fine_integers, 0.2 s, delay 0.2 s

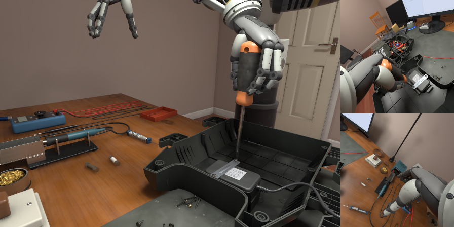R 592 -69 279, 0 0 -100, 100 0 0, 81, tips 13 -10 103, 18 89 104, 3 90 105, -11 90 102, -24 88 86. L 521 239 190, 14 -7 -99, -8 -100 6, 20, tips 12 -22 104, 20 -54 104, 5 -56 103, -9 -36 47, -18 -35 43. Camera 836 427 254, -61 -73 -30, -77 63 1
59246,-6910,27903,-22228,-22193,-7,8060,1252,-1035,10329,1776,8898,10427,330,8962,10528,-1055,8990,10218,-2368,8784,8577,52108,23892,19008,30624,-1097,2246,1964,1213,-2243,10372,2010,-5365,10429,535,-5570,10333,-885,-3591,4673,-1839,-3530,4304

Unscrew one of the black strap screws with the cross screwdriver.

59365,-6858,27919,-22226,-22189,2,8060,1252,-1034,10329,1776,8898,10428,330,8961,10529,-1056,8989,10218,-2368,8783,8577,52500,23838,19302,30116,-5071,1900,465,1522,-4408,9684,1834,-4710,10292,501,-4890,10092,-901,-3609,4637,-1805,-3531,4317
